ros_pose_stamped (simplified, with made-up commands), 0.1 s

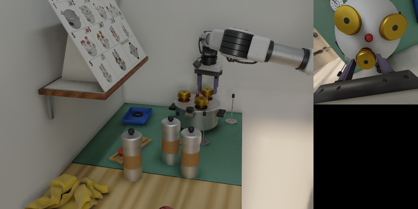R 728 -238 150, 0 -1 -100, 98 -18 1, 61. Base. Camera 466 1092 633, 33 -86 -38, -94 -35 -1
pose: {position: {x: 0.7279, y: -0.2376, z: 0.1496}, orientation: {x: 0.767, y: 0.642, z: -0.001, w: 0.005}}
gripper: {position: 0.0614}
base: {forward: 0.0000, left: 0.0000, turn_left: 0.000}

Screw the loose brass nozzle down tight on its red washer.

pose: {position: {x: 0.7281, y: -0.2380, z: 0.1496}, orientation: {x: 0.687, y: 0.727, z: -0.002, w: 0.004}}
gripper: {position: 0.0214}
